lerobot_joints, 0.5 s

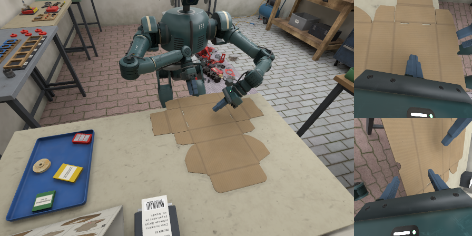R joints 85 25 -96 139 -137 99 20, 363 -41 41, 64 10 -76, 77 1 64, 76. L joints 72 31 -69 83 -76 71 -57, 517 24 49, -5 -67 -74, -98 18 -9, 0. Torso joints 252. Base. Camera 1047 -304 618, -66 17 -73, 24 97 1
{"right_j1.pos": 85.3, "right_j2.pos": 25.1, "right_j3.pos": -95.6, "right_j4.pos": 139.5, "right_j5.pos": -137.5, "right_j6.pos": 98.8, "right_j7.pos": 19.6, "right_grip.pos": 69, "left_j1.pos": 72.3, "left_j2.pos": 30.5, "left_j3.pos": -68.9, "left_j4.pos": 82.8, "left_j5.pos": -75.8, "left_j6.pos": 70.5, "left_j7.pos": -56.9, "left_grip.pos": 0, "t1.pos": 252.2, "forward.pos": 0.0, "left.pos": 0.0, "turn_left.pos": 0.0}

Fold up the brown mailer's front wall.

{"right_j1.pos": 81.3, "right_j2.pos": 26.3, "right_j3.pos": -101.4, "right_j4.pos": 134.3, "right_j5.pos": -145.7, "right_j6.pos": 92.9, "right_j7.pos": 18.2, "right_grip.pos": 69, "left_j1.pos": 65.6, "left_j2.pos": 29.1, "left_j3.pos": -68.8, "left_j4.pos": 84.6, "left_j5.pos": -77.0, "left_j6.pos": 59.3, "left_j7.pos": -48.0, "left_grip.pos": 0, "t1.pos": 252.2, "forward.pos": 0.1, "left.pos": -0.1, "turn_left.pos": 0.0}
